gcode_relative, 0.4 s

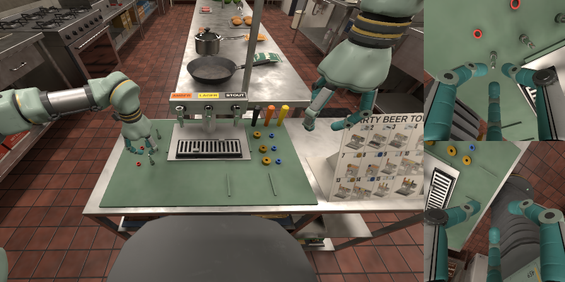R 377 -227 1146, 0 0 -100, -100 -3 0, 45, tips 0 -31 147, 26 15 146, -26 15 146. L 495 237 903, 0 0 -100, 100 0 0, 24, tips 0 20 146, 17 -10 146, -18 -10 146. Base. Head 0 48. Camera 105 0 1383, 67 0 -74, 0 -100 0

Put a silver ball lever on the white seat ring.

T1 G91 G1 X0.0 Y0.0 Z0.0 A0.0 B0.0 C0.0 S45.2
T2 G91 G1 X-2.9 Y-0.2 Z-22.4 A0.0 B0.0 C0.0 S24.5
